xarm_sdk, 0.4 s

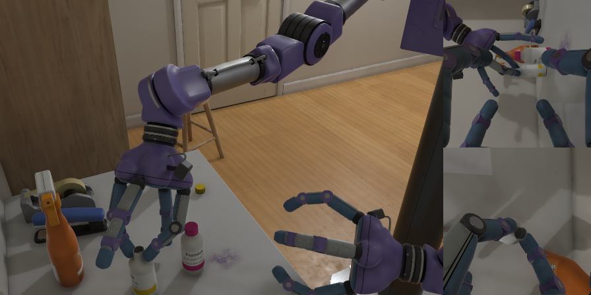R 932 -314 105, 56 21 -80, 35 -94 0, 13, tips 0 -15 178, 124 0 173, 0 17 178, -124 0 173. L 764 -126 105, 33 -94 -2, -67 -22 -71, 92, tips 0 56 179, 56 0 179, 0 -56 179, -56 0 179. Camera 1252 100 623, -68 -51 -53, -60 80 -1
right.set_servo_cartesian([931.5, -314.4, 105.3, -180.0, -37.1, 20.6])
right.set_gripper_position(56)
right.move_thumb(0.0, -15.0, 178.2)
right.move_index(123.9, 0.1, 173.2)
right.move_middle(0.1, 17.4, 178.3)
right.move_ring(-124.1, 0.4, 173.0)
left.set_servo_cartesian([763.8, -126.0, 105.3, -91.6, -44.6, -159.8])
left.set_gripper_position(401)
left.move_thumb(0.0, 55.9, 178.6)
left.move_index(55.8, -0.1, 178.8)
left.move_middle(-0.2, -55.8, 179.0)
left.move_ring(-55.6, 0.3, 179.1)

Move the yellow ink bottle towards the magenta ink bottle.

right.set_servo_cartesian([931.6, -314.4, 152.0, -180.0, -37.1, 20.6])
right.set_gripper_position(2)
right.move_thumb(0.0, -1.8, 170.3)
right.move_index(116.5, 0.1, 176.9)
right.move_middle(0.2, -2.1, 166.3)
right.move_ring(-116.7, 0.3, 176.7)
left.set_servo_cartesian([763.7, -126.0, 105.3, -91.6, -44.7, -159.8])
left.set_gripper_position(400)
left.move_thumb(0.0, 56.5, 178.4)
left.move_index(56.1, -0.1, 178.6)
left.move_middle(-0.1, -55.7, 179.1)
left.move_ring(-55.5, 0.4, 179.2)
